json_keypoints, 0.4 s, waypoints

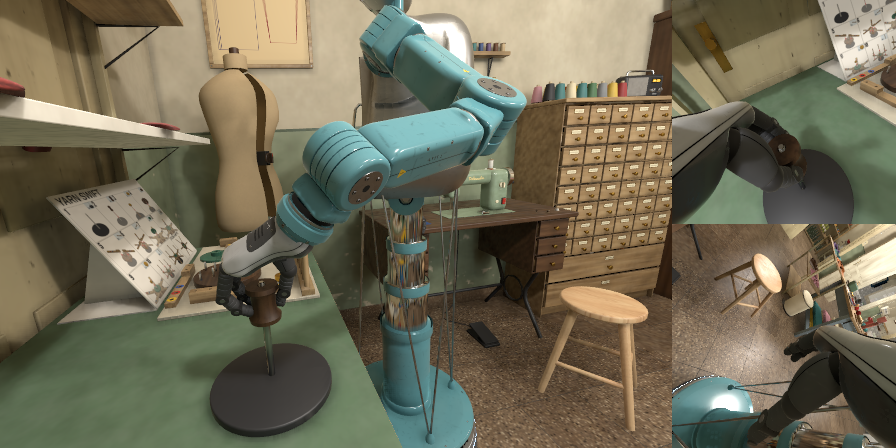R 2 -254 0, 3 28 -96, -100 -4 -4, 96, tips 15 -12 123, 21 106 124, 4 106 125. L 178 618 134, 14 -36 -92, -91 -42 2, 24, tips 15 -26 124, 23 -64 125, 6 -66 125. Base. Camera -15 970 329, 23 -94 -24, -97 -23 -5
{"right": {"points": [-1.6, -287.7, 115.4, 59.5, -251.7, 2.5, -56.4, -256.1, -1.9], "thumb": [15.1, -12.0, 123.1], "index": [21.2, 105.6, 124.2], "middle": [4.0, 106.3, 125.3]}, "left": {"points": [160.7, 661.9, 244.8, 158.1, 609.2, 134.8, 197.9, 627.6, 133.8], "thumb": [14.9, -26.2, 124.2], "index": [23.5, -63.6, 125.3], "middle": [6.1, -66.5, 125.4]}, "base": [0.0, 0.0, 0.000]}

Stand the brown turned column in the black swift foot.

{"right": {"thumb": [15.0, -12.0, 123.1]}, "left": {"points": [160.6, 661.9, 185.8, 164.8, 612.7, 75.6, 190.6, 624.6, 74.9], "thumb": [17.0, -46.3, 118.2], "index": [22.6, -53.6, 122.4], "middle": [6.2, -56.5, 121.3]}, "base": [0.1, -0.1, 0.000]}
